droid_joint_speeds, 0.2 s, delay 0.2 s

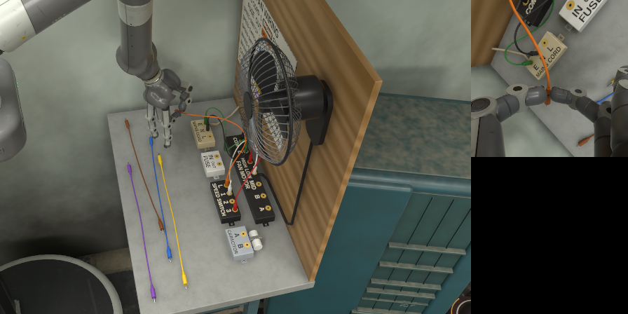R joints 4 56 27 119 57 -34 117, 582 174 129, 44 7 -90, -78 -46 -42, 3, tips 0 -16 158, 30 102 174, 0 10 161, -30 95 176. Torso joints 958. Base. Camera 222 -960 1211, 30 61 -73, 92 -37 7

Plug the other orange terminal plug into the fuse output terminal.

[-0.45, 0.14, -0.51, -0.41, 1.12, -0.54, -0.95, 1.00, 0.000, 0.000, 0.000, 0.000, 0.000, 0.000, 0.000, 0.000, 0.000, 0.000, 0.000, 0.000, -0.002, 0.000, 0.000, 0.00]
